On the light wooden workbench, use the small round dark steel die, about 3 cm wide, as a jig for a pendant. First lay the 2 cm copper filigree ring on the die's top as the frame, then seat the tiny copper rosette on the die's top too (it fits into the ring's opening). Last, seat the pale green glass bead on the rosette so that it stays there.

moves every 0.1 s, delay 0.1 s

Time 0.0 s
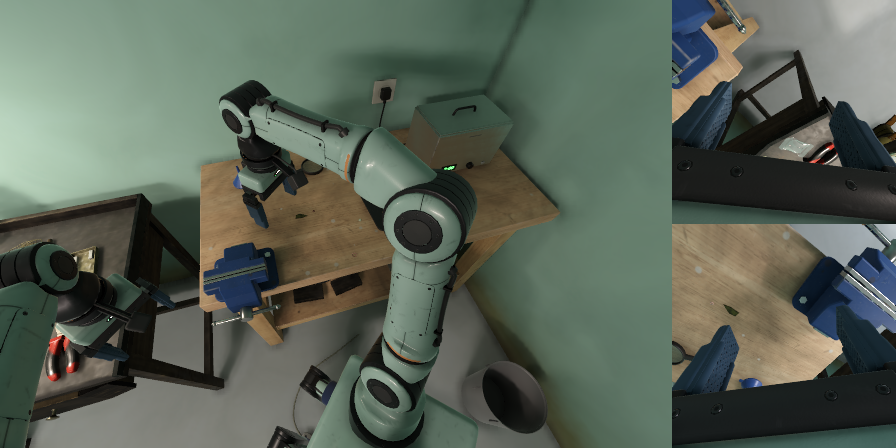C554 R467614343500600500452500412094e527561299 L411629283500600500452500412094e445570216

hold
R503502501500502500500
R508506502501506501500
R517511503502511501500
R524516504503515501500
R532521505503518502500
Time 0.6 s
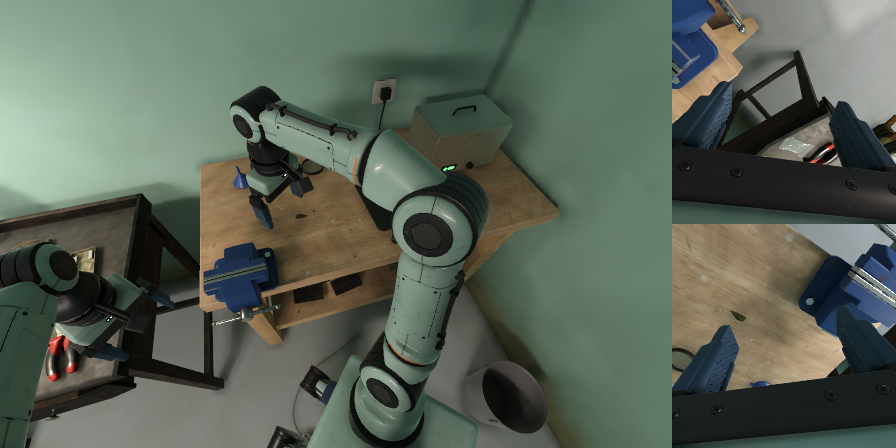C554 R472618344499600502442501419094e531560297 L411629283500600500452500412094e445570216

R538526506503519502460
R542529506503520502460
R543530506503520502460
R543530506503519502469
R544530506502519502500
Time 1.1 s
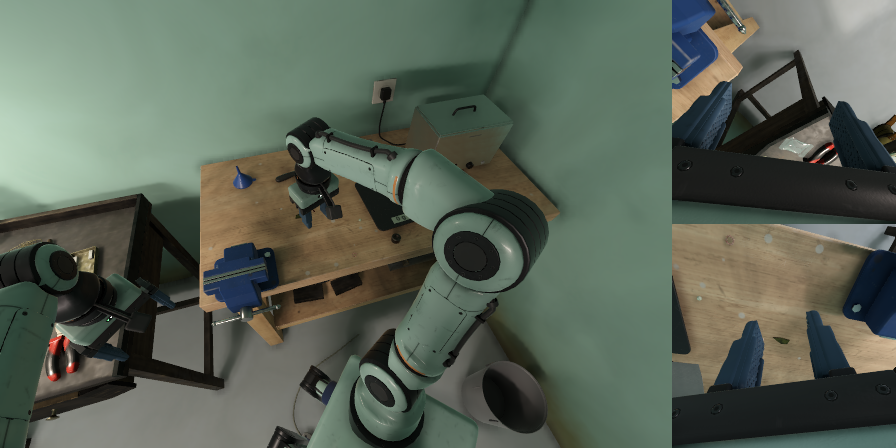C554 R491631348497600508419502442023e542559288 L411629283500600500452500412094e445570216

R542532506502519502500
R539535505503519501500
R532537504503519501500
R524538503503520501500
R516535502503520502500
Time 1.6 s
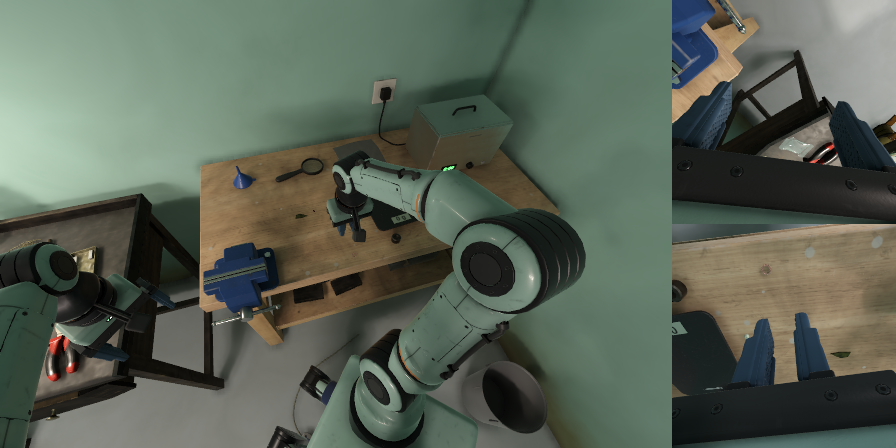C554 R508648350498599513405501470023e544558284 L411629283500600500452500412094e445570216

R511531501503519502500
R506524500503516502500
R503517500502512501500
R501509500501507500500
hold
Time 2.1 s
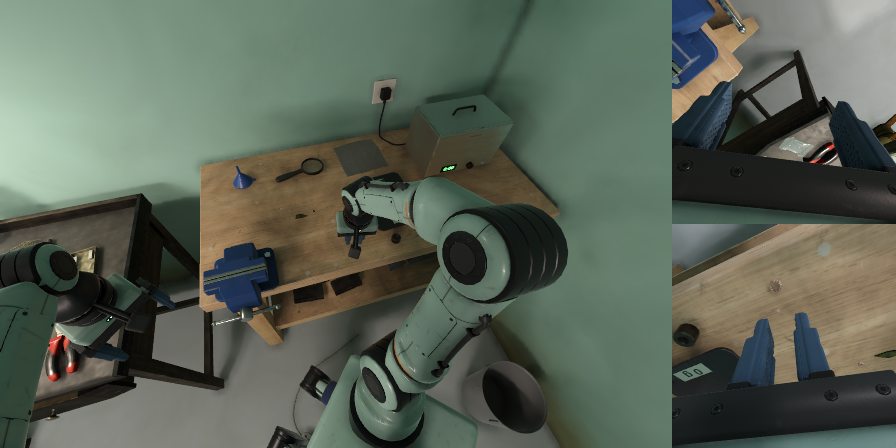C554 R511659350499599517400500494023e540558286 L411629283500600500452500412094e445570216

R500501500
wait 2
R503517499
R505532497
R504535497
R501525499
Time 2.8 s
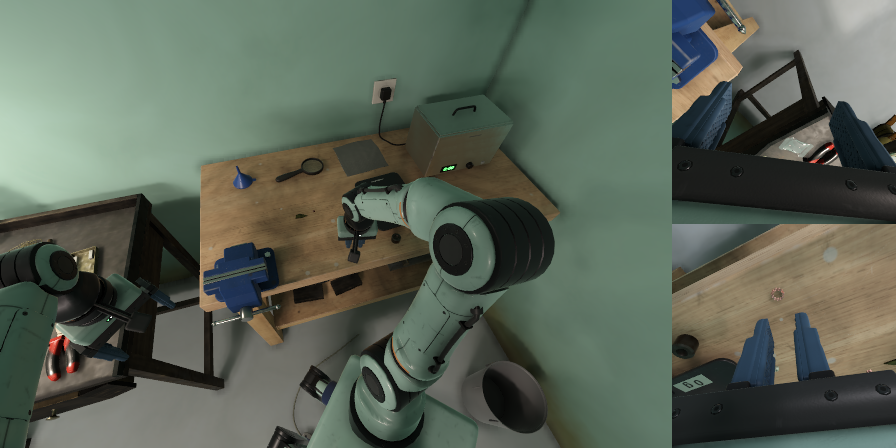C554 R512665350499599517400500494023e538558289 L411629283500600500452500412094e445570216

R500515500
R501510500
R501507500
R500505500
hold
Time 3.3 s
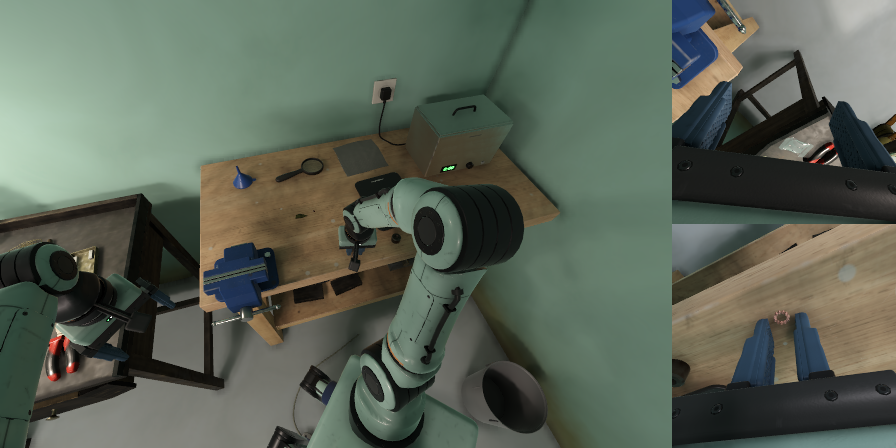C554 R513673350499599517400500494023e535560294 L411629283500600500452500412094e445570216

hold
R500501500
R500500500500500500497
hold
R500500500500500500497
hold
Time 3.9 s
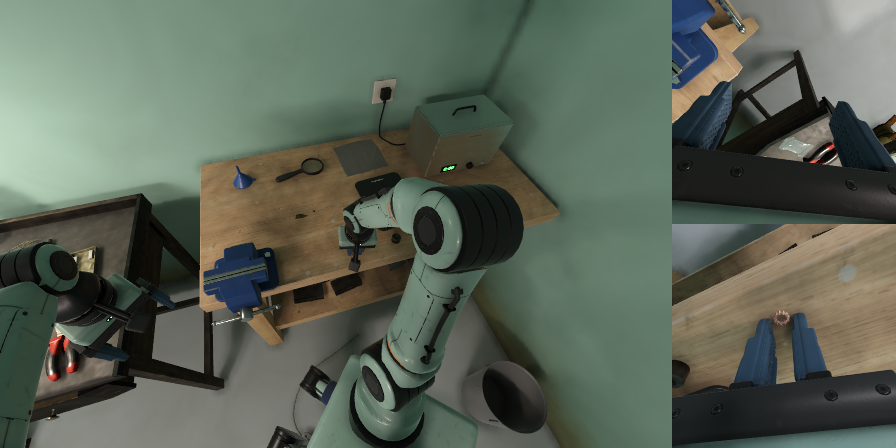C554 R513673350499599517400500494017e535560294 L411629283500600500452500412094e445570216

R500500500500500500497
hold
R500500500500500500497
hold
hold
R500500500500500500496
R500500500500500500509
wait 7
R500493500
R501485500500501500500
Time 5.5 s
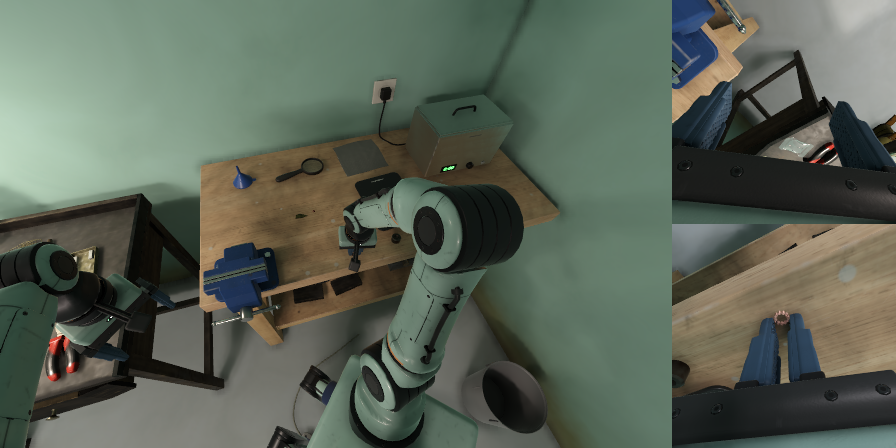C554 R513673350499599517400500494014e535560294 L411629283500600500452500412094e445570216

R508477504501502500500
R519474508500503500500
R533478514500504500500
R543485518500503500500
R548494520500503500500
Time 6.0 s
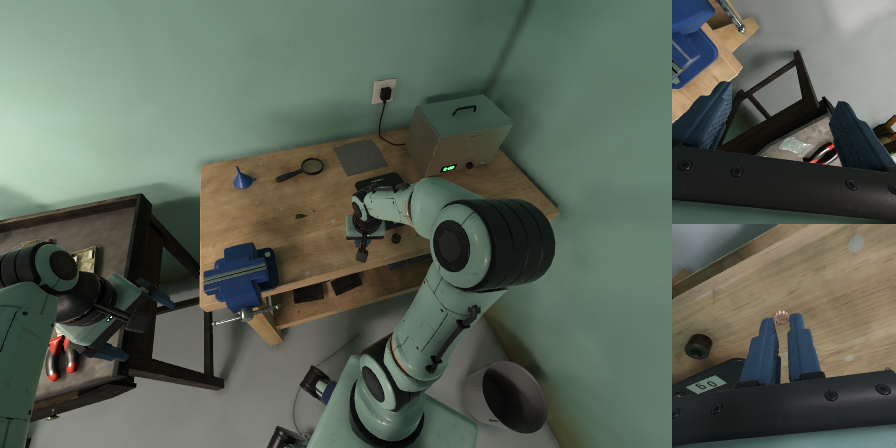C554 R521663353499598517400500498014e540558287 L411629283500600500452500412094e445570216

R546498520500503500500
R540501517500504499500
R533502514
R523503510500502499500
R515503507501502500500
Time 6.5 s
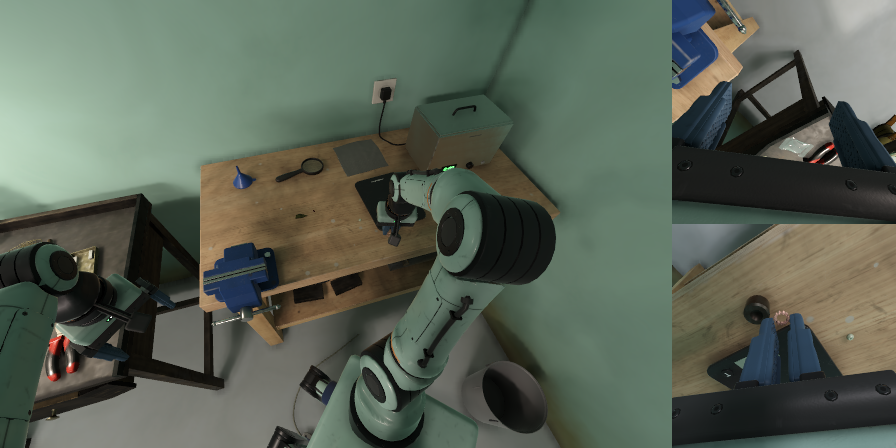C554 R540662361501599517400500503014e540560292 L411629283500600500452500412094e445570216

hold
R503501501
hold
hold
hold
R500506499
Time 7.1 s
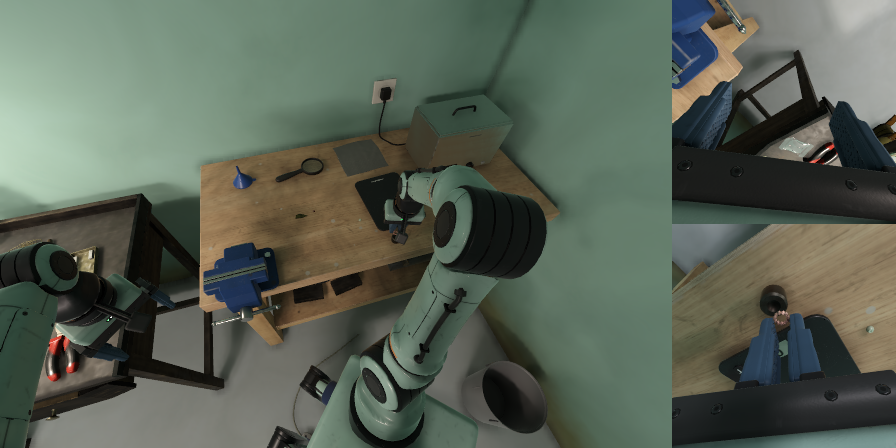C554 R543663363501598518400500505014e540560293 L411629283500600500452500412094e445570216

R500512498
R500513498
R500510499
R500506500
R499504500
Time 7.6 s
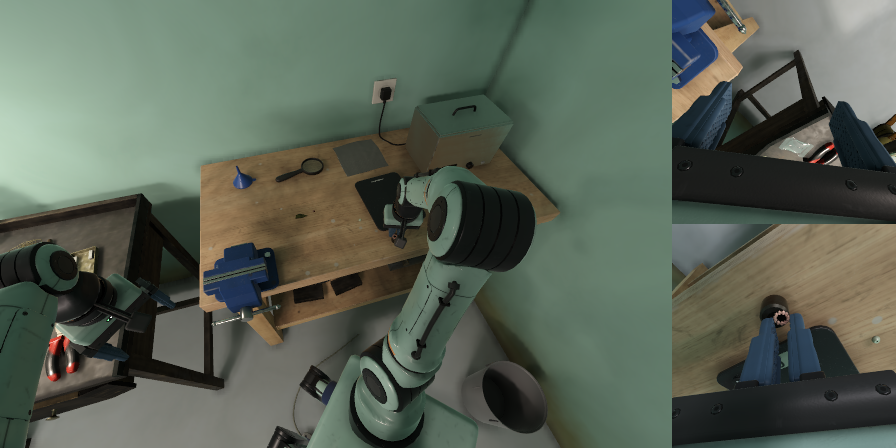C554 R543667362501598518400500505014e539561295 L411629283500600500452500412094e445570216

hold
R500501500
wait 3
R500500500
hold
R500499500
hold
R500500501500500500510
R500500501500500500506
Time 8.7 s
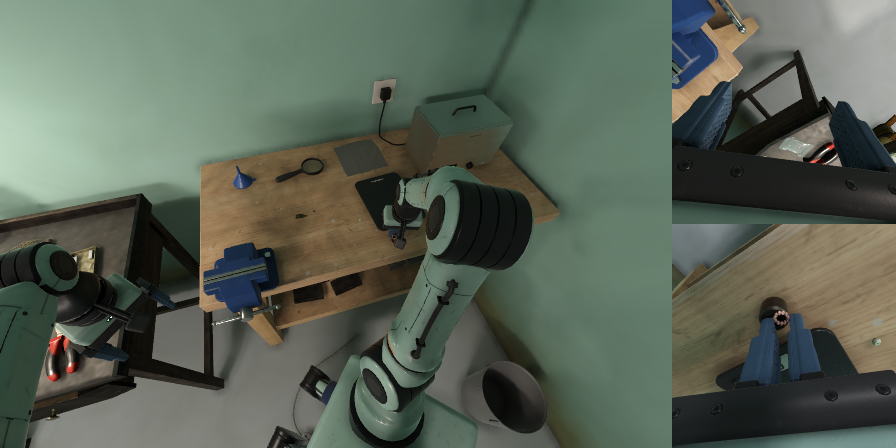C554 R543668362501598518400500505014e539561296 L411629283500600500452500412094e445570216

hold
hold
hold
hold
R499493500500499500500
R496487501500498500500
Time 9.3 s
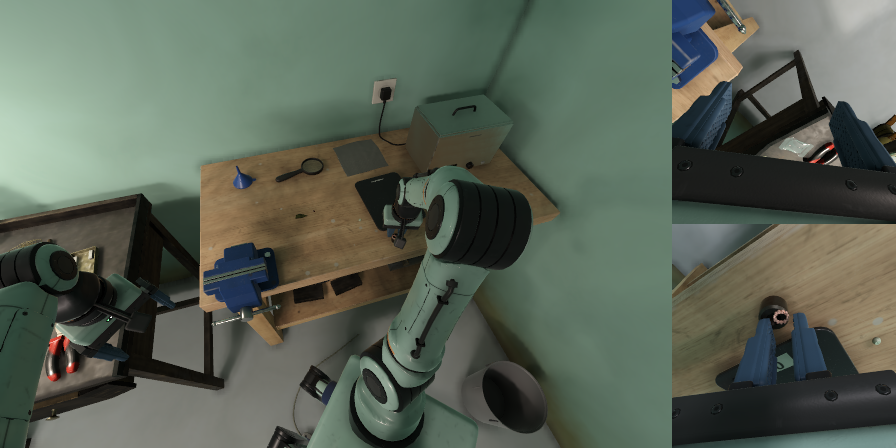C554 R543667362501598518400500504020e539561295 L411629283500600500452500412094e445570216

R484484507500496500500
R470487513499495500500
R457492520499495500500
R450496523500495500497
R447499524500495500500
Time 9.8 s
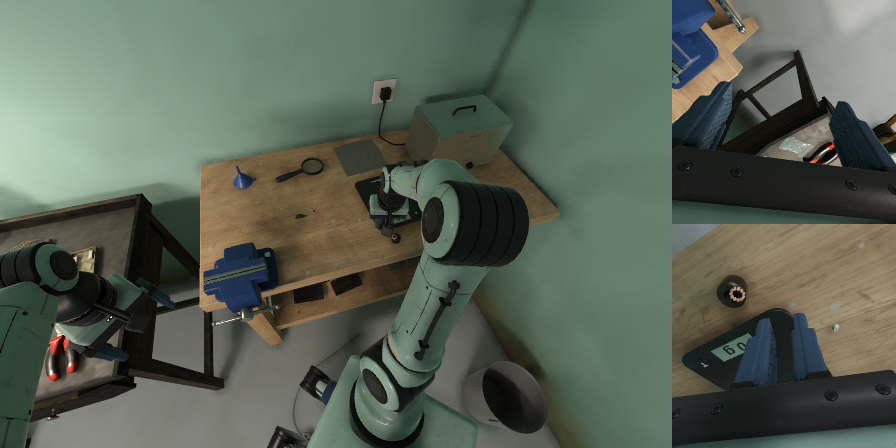C554 R528662369500599517400500497017e536561298 L411629283500600500452500412094e445570216

R446500524500494500500
R446500524500494500500
R446500524501495500500
R446500524500495501500
R446500524500495501500
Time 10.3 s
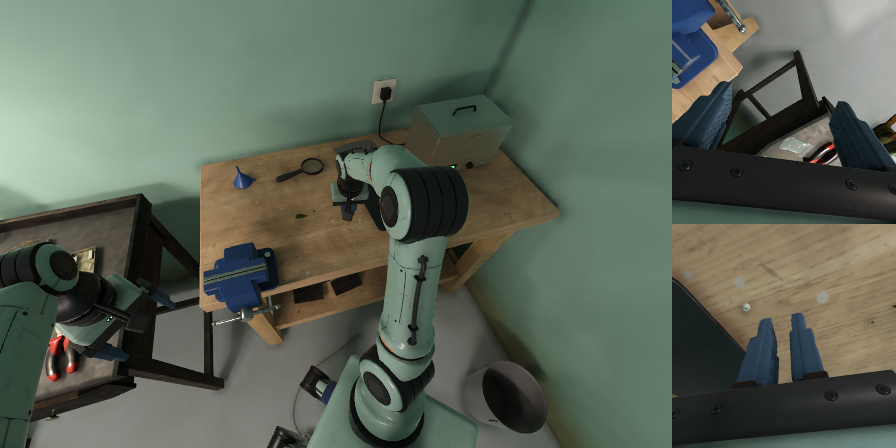C554 R502662380498599517401500488017e524566309 L411629283500600500452500412094e445570216

R449502523500494500500
R452505521501494500500
R461510517501495500500
R470514513500495501500
R482515508500496501500
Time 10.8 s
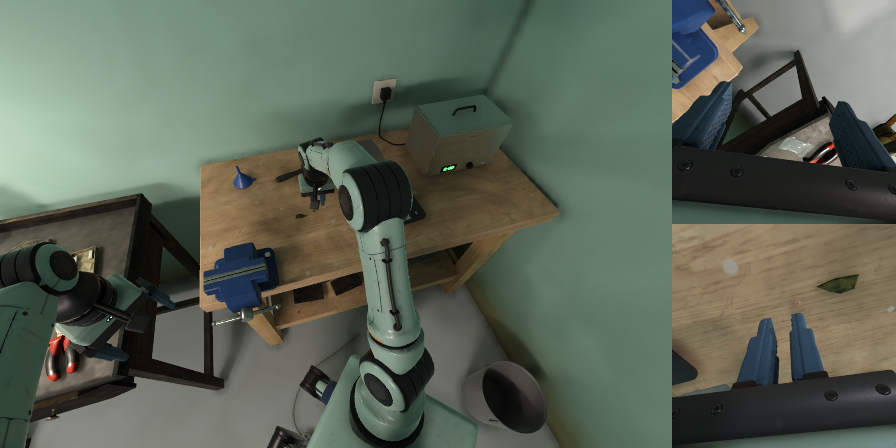C554 R483664389497599517402500480017e513573316 L411629283500600500452500412094e445570216

R492513504500497500500
R498508501
hold
hold
R500500500
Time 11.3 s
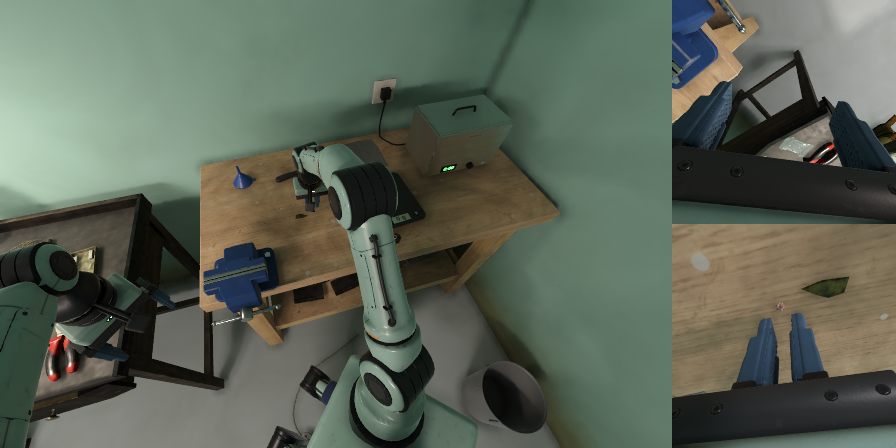C554 R479669390496599517403500477017e509576320 L411629283500600500452500412094e445570216

hold
R500503500
R501508499
R501511499
R500510500
R500507500
R500505500
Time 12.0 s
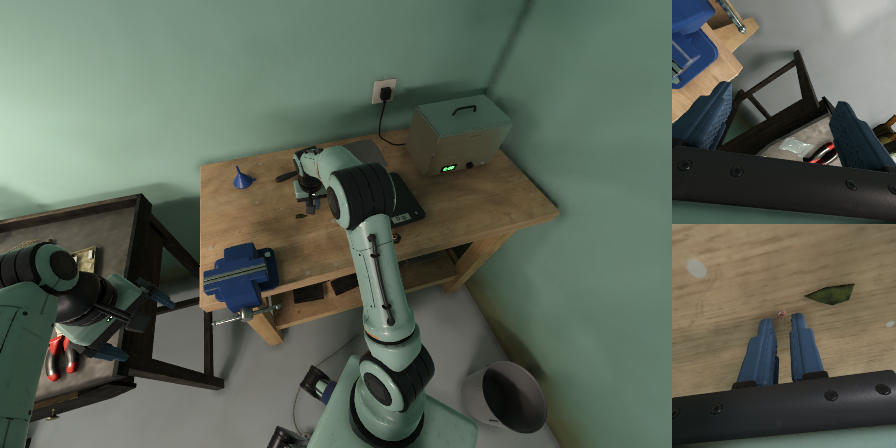C554 R479672390496599516403500477017e508577321 L411629283500600500452500412094e445570216

R500503500
hold
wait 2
R499500500500500500497
hold
R500500500500500500497
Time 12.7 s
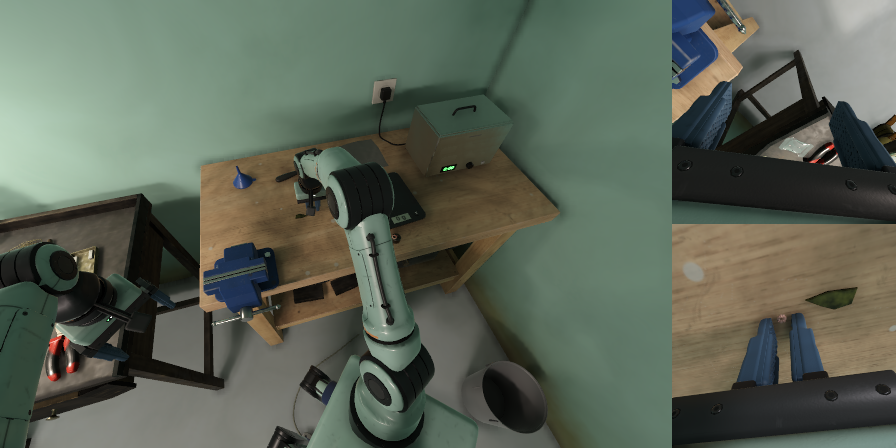C554 R479673390496599516403500477014e508578321 L411629283500600500452500412094e445570216

hold
R500500500500500500497
hold
hold
hold
R501492500500501500500
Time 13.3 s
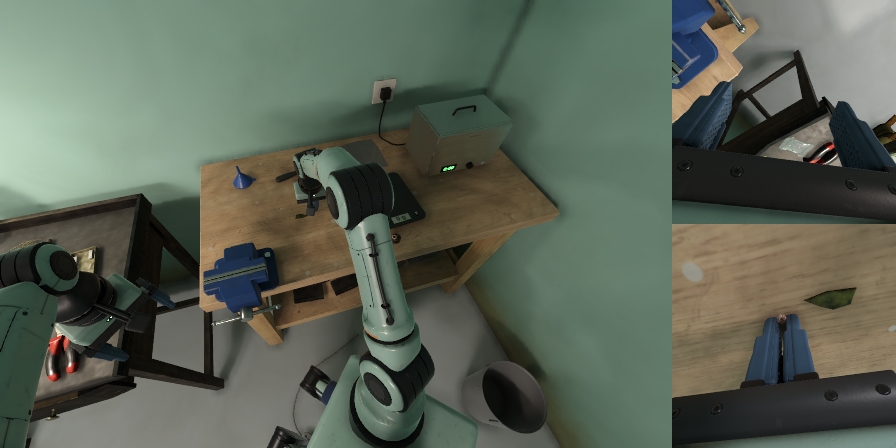C554 R479673390496599516403500477008e508578321 L411629283500600500452500412094e445570216

R502485499499502500496
R510476496498503500497
R521473491497505500500
R536478486497506500500
R547487481497506500500
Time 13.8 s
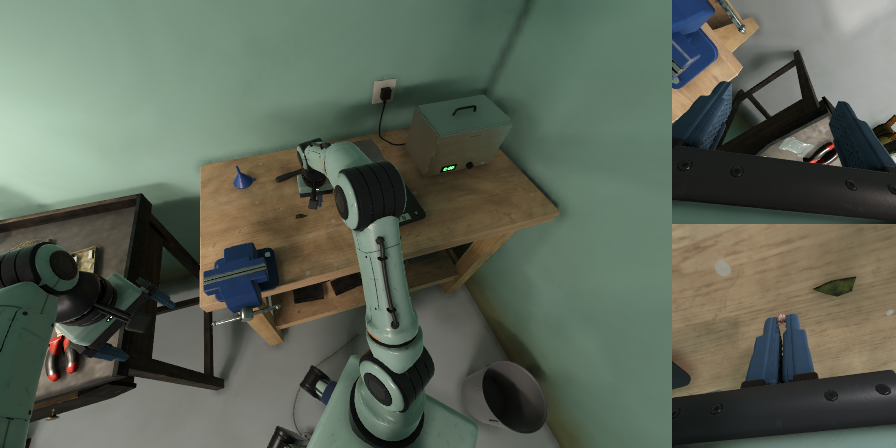C554 R486663387497599514401499483007e514572317 L411629283500600500452500412094e445570216

R553495478496505500500
R553498477496505500500
R554500477496505499500
R554501477496505499500
R554501477496505499500
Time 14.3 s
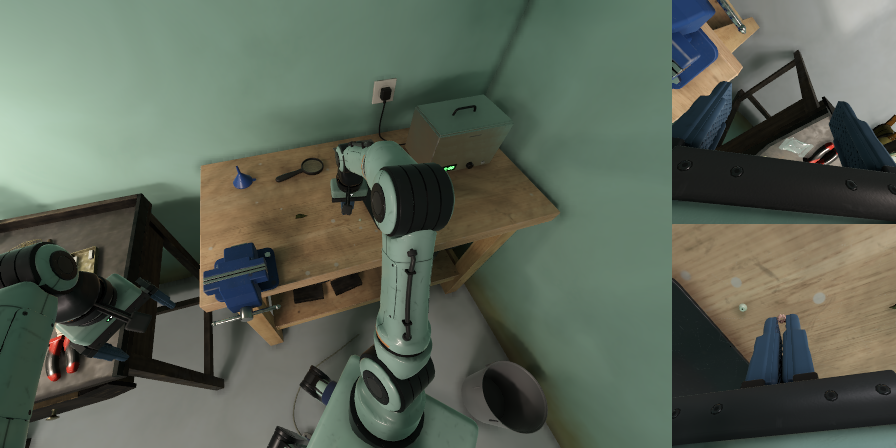C554 R512662377498600508400499491007e526566308 L411629283500600500452500412094e445570216

R554501477496506500500
R552500478497506500500
R549501479497505499500
R541501482496505499500
R534503485496505499500
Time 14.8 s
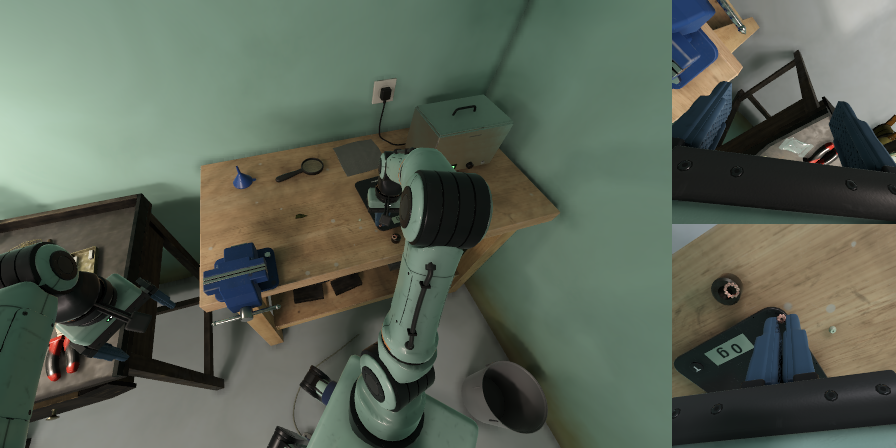C554 R534662367499600504400499499007e532563303 L411629283500600500452500412094e445570216

R524504490497504500500
R515505494498503500500
R508503497
hold
hold
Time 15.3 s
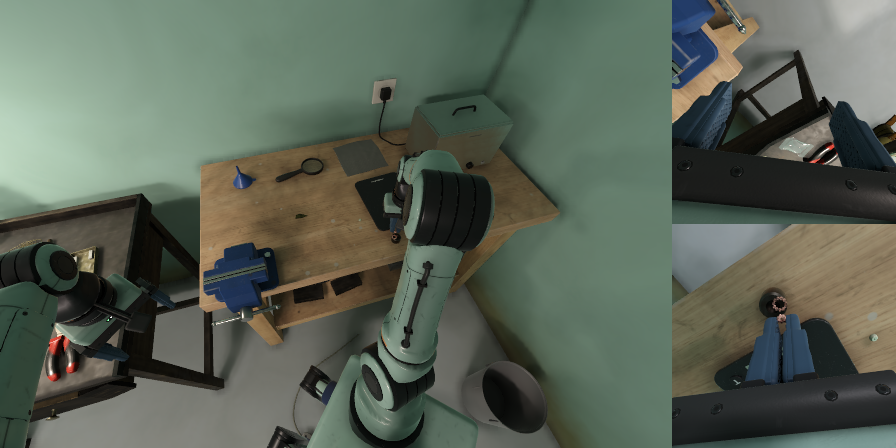C554 R543664364500600500400500505007e533563303 L411629283500600500452500412094e445570216

hold
R499504496
R499507493
R500509493
R500508497
R500506499
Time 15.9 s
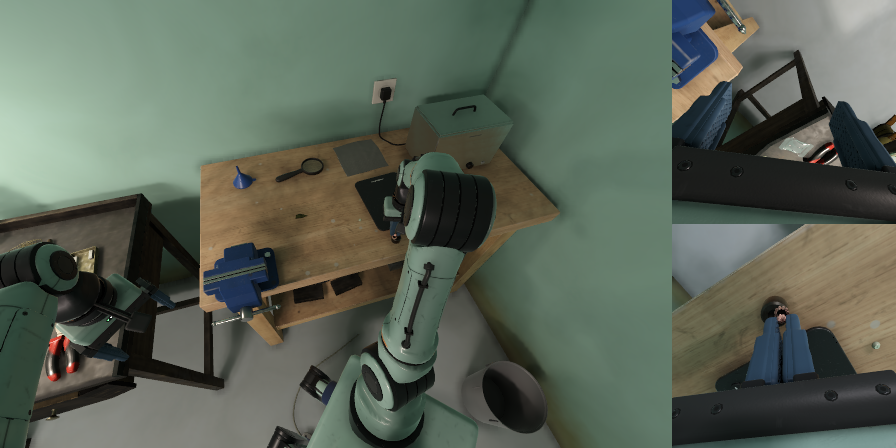C554 R543666362500600500400500505007e533563303 L411629283500600500452500412094e445570216

R500504500
hold
hold
hold
R500500501
R500500502
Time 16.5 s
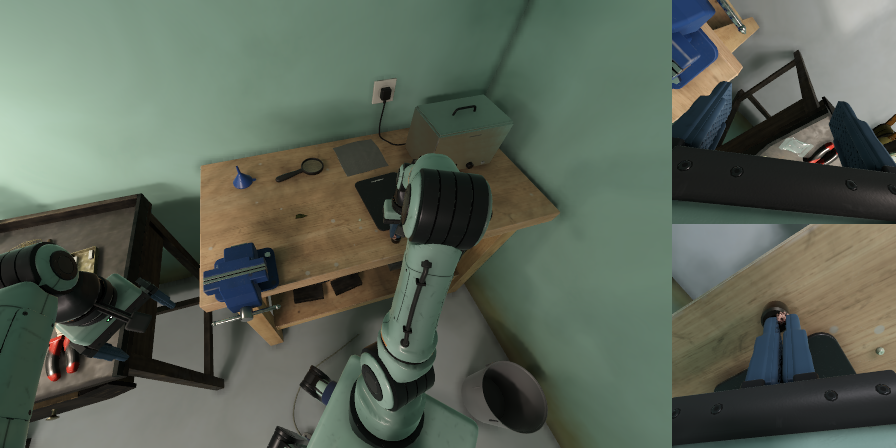C554 R543668362500600500400500505007e532563303 L411629283500600500452500412094e445570216

hold
R500501502
hold
R500500502
hold
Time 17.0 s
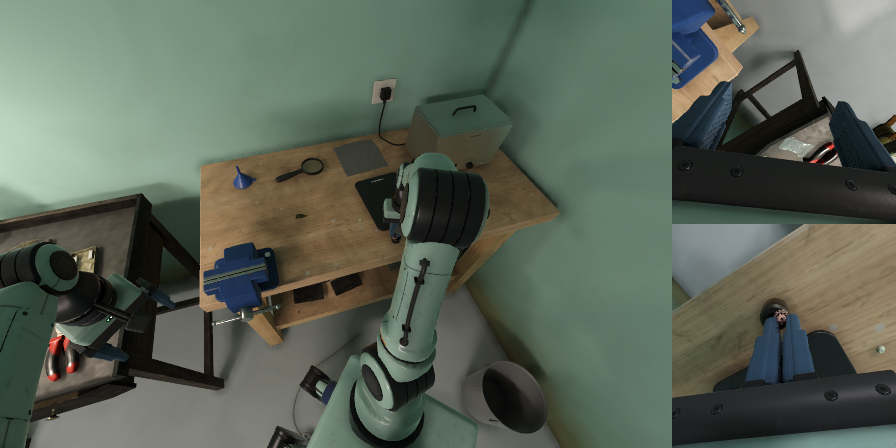C554 R543668362500600500400500505007e532564304 L411629283500600500452500412094e445570216

R500500502500500500506
hold
R500500501
R500499501
R500498501
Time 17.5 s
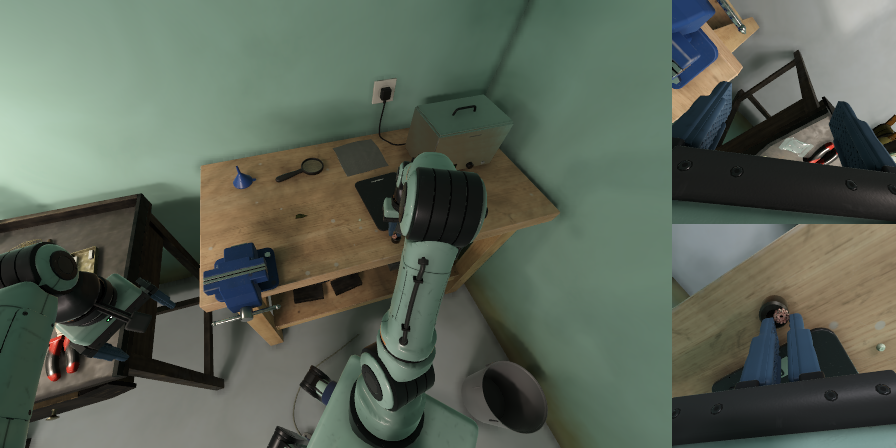C554 R543668363500600500400500505013e532564304 L411629283500600500452500412094e445570216

R500495502
R500492503
hold
R500497502
hold
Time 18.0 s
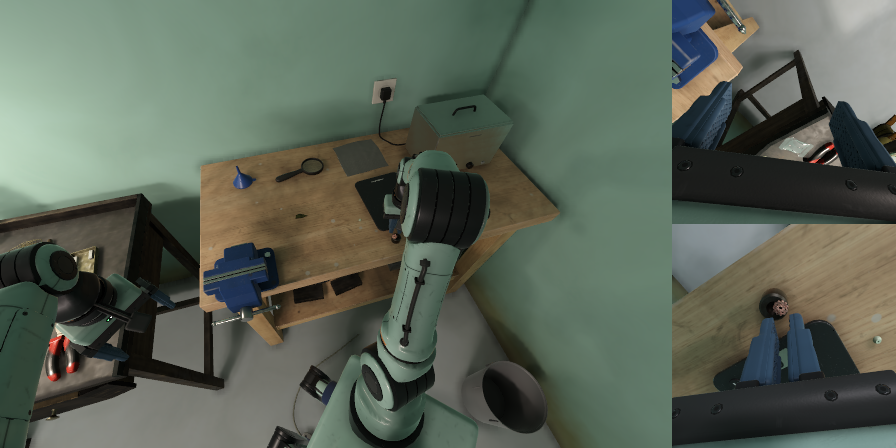C554 R543665364500600500400500505013e532563304 L411629283500600500452500412094e445570216

R500500500
hold
R500501497500500500487
R499502493
R499504492
R500504495
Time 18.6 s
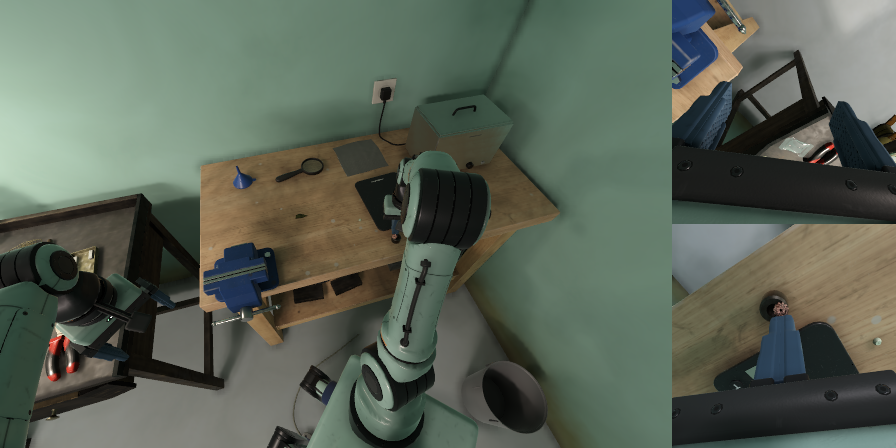C554 R543666362500600500400500505000e533563303 L411629283500600500452500412094e445570216

R500504498
R501503500
R500503500
R500503500
R500503500
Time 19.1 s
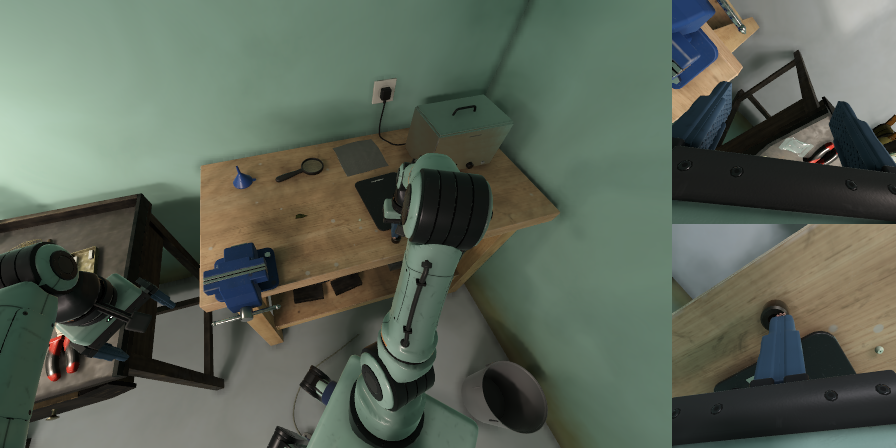C554 R543668362500600500400500505000e532563303 L411629283500600500452500412094e445570216

hold
hold
R500499500
R500496501
R500493505
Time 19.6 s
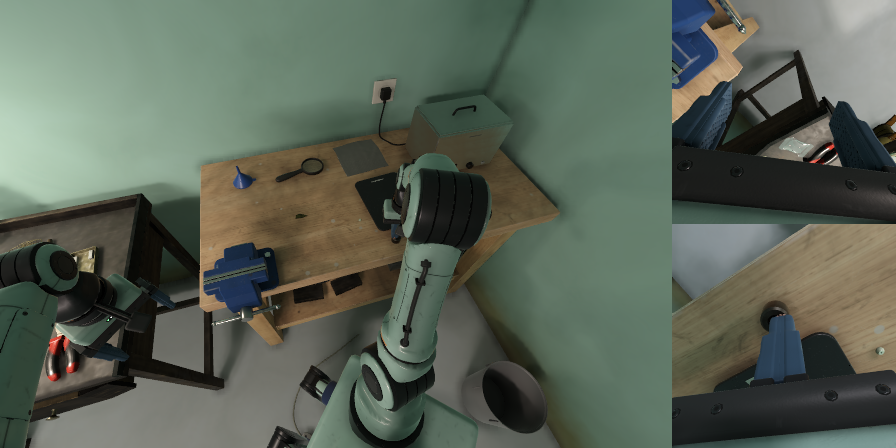C554 R543667362500600500400500505000e532563303 L411629283500600500452500412094e445570216

R500491509
R500494508
R501497504
hold
hold
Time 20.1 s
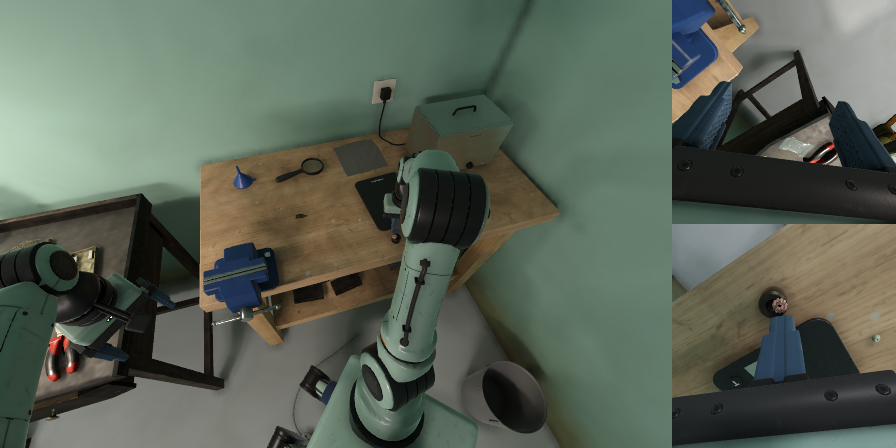C554 R543665364500600500400500505000e532563304 L411629283500600500452500412094e445570216

hold
R496495502501498500518
R491491506503497500500
R478491514505495500500
R466495523506493500500
R456500529507492500500
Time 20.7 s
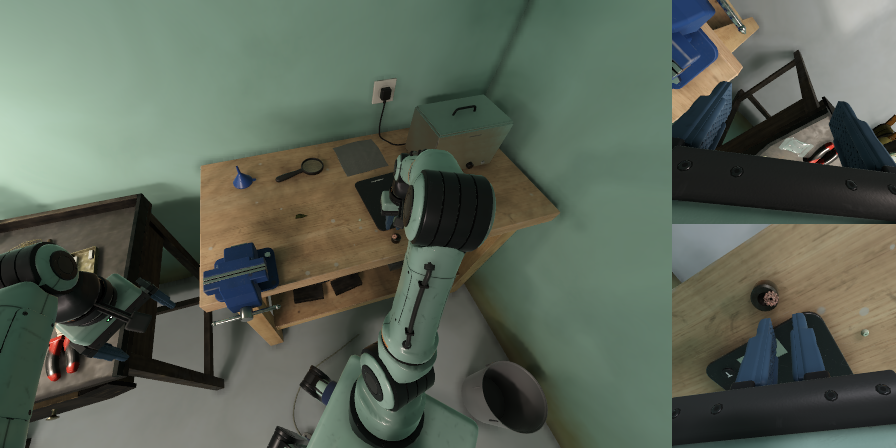C554 R538662368499600504400499500018e532563303 L411629283500600500452500412094e445570216

R453503531507492500500
R459508527507492500500
R468513521507492500500
R480515513505493501500
R490514506504496501500
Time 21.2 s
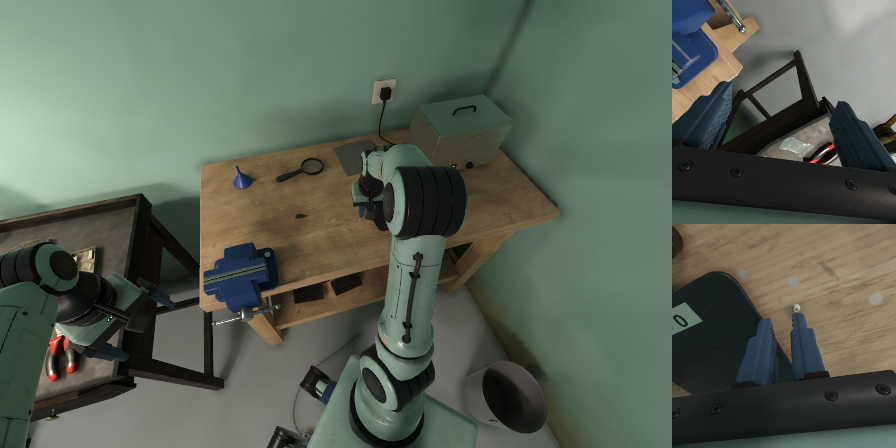C554 R520665379499599514401500488018e527566308 L411629283500600500452500412094e445570216

R497508502
R500504500501499500500
hold
R500500500
hold
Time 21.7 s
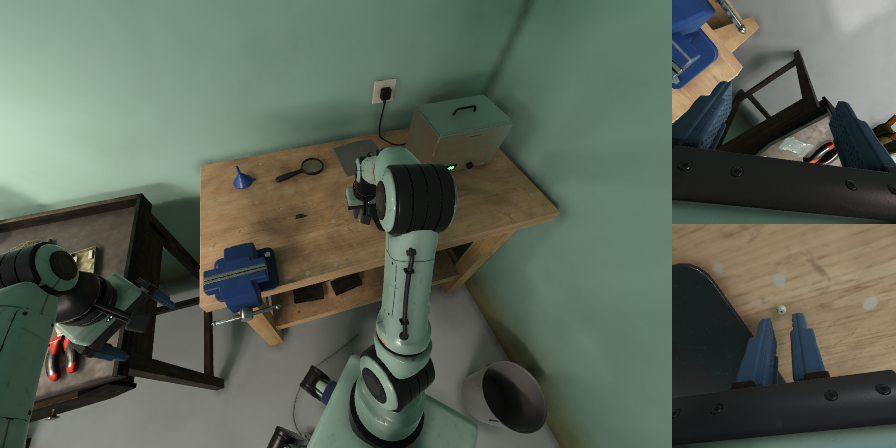C554 R518669381497598517401500484018e525567310 L411629283500600500452500412094e445570216

R500502500
R500506500
R500509500
R500509500
R500507500
R500505500
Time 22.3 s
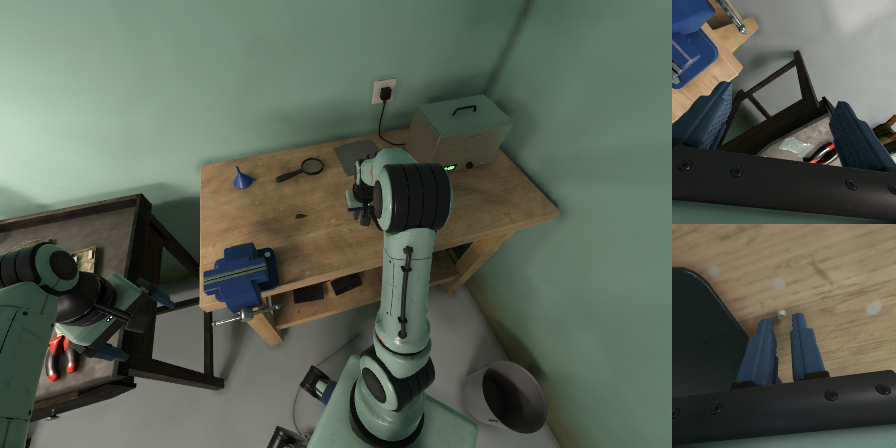C554 R518672381497598517401500484018e524568312 L411629283500600500452500412094e445570216

R500503500
hold
hold
hold
R500500500500500500497
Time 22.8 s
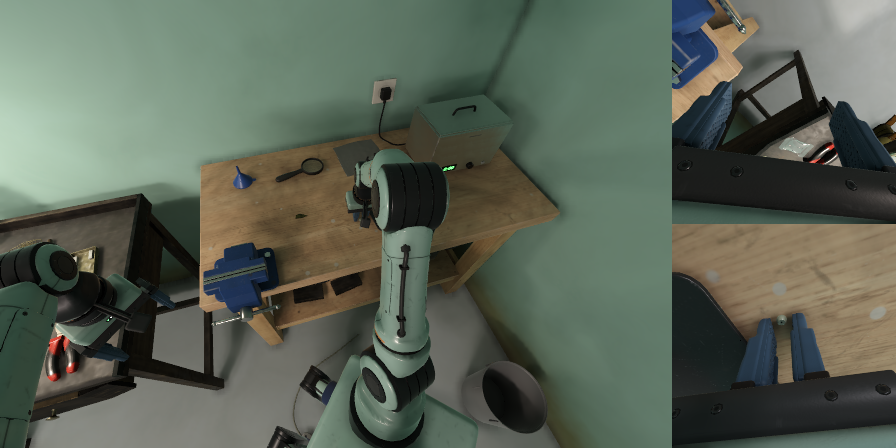C554 R518673381497598517401500484018e524568312 L411629283500600500452500412094e445570216

hold
R500500500500500500497
hold
R500500500500500500497
hold
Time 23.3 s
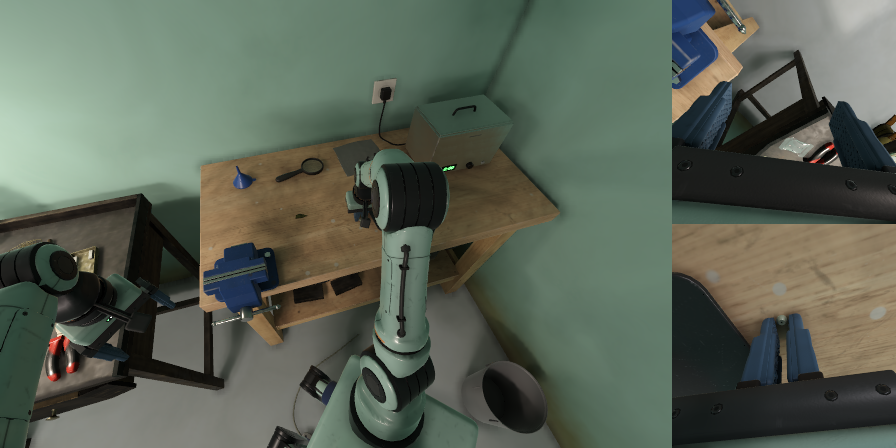C554 R518673381497598517401500484009e524568312 L411629283500600500452500412094e445570216

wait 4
R500493500500501500500
R501486499500503500500
R507477495500505500500
R515474489500506500500
R527478481500506500500
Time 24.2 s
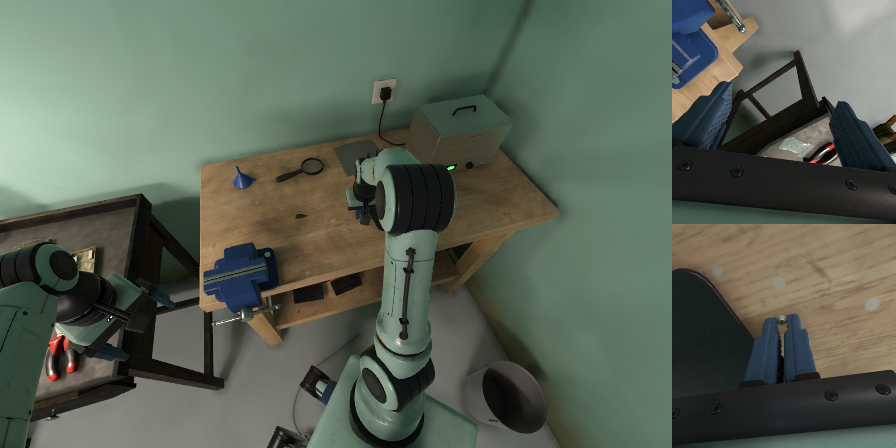C554 R519667379498598517401500488009e528565307 L411629283500600500452500412094e445570216

R536485474500506500500
R541493470500507500500
R539498472500507500500
R533502476499507500500
R527503481499506500500
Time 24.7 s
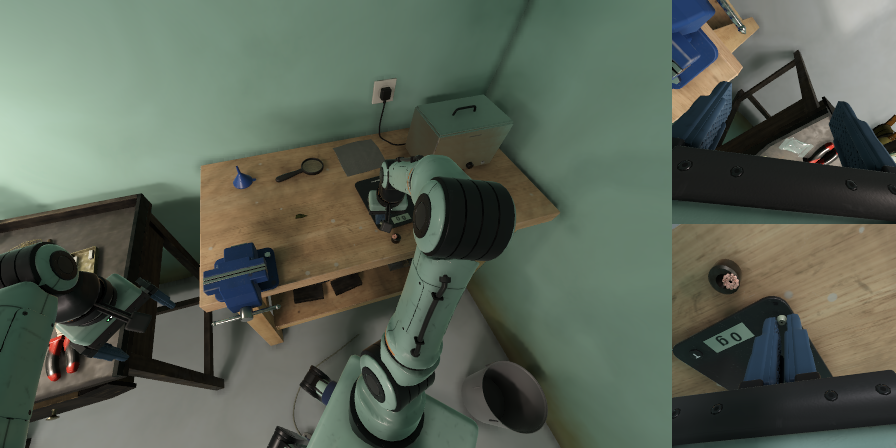C554 R536662368500598518400500499009e537560295 L411629283500600500452500412094e445570216

R519504487499505500500
R512504492500503500500
R505503496
R502501498
hold
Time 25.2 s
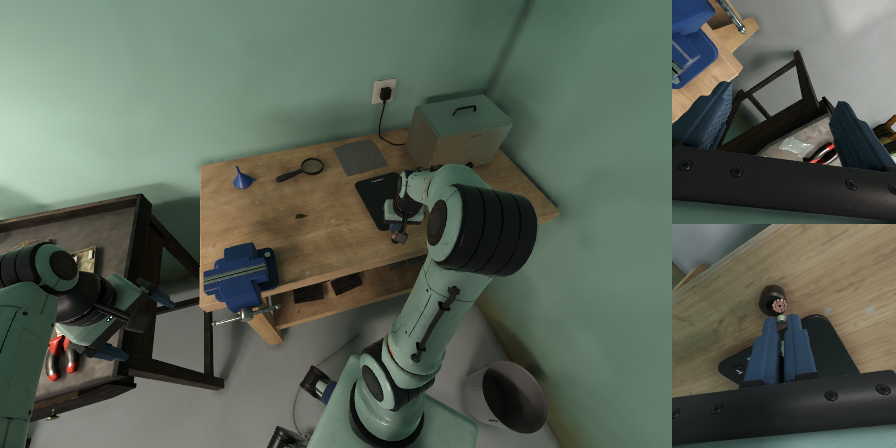C554 R543663363501598517400500504009e538560293 L411629283500600500452500412094e445570216

hold
hold
R500504500
R500508500
R500509499
R500508500
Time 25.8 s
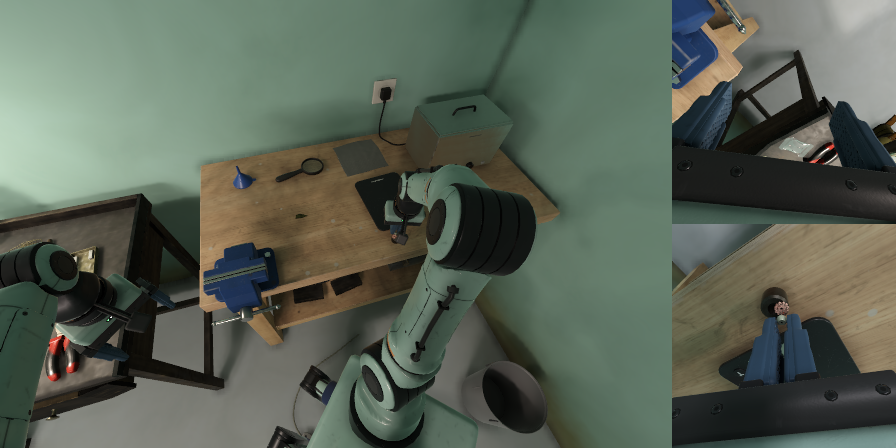C554 R543665363501599517400500505009e538560294 L411629283500600500452500412094e445570216

R500506500
R500504500
R500502500
hold
hold
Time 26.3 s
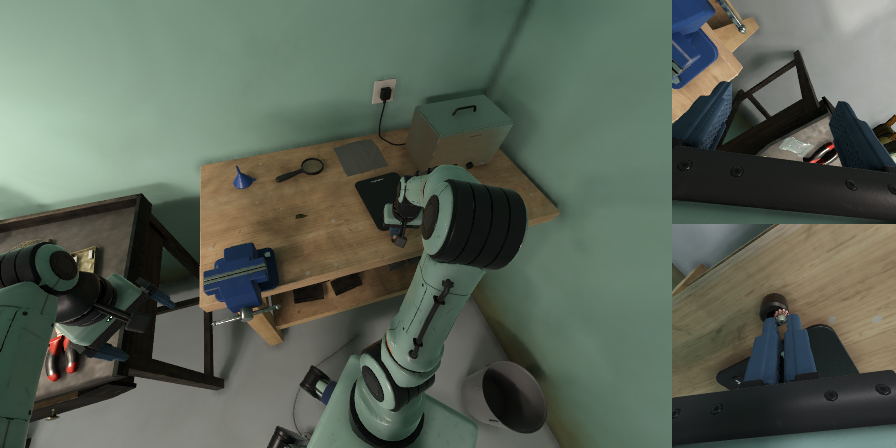C554 R543667362501598517400500504009e537560296 L411629283500600500452500412094e445570216

hold
R500500500500500500509
hold
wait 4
R500492500
R500483499
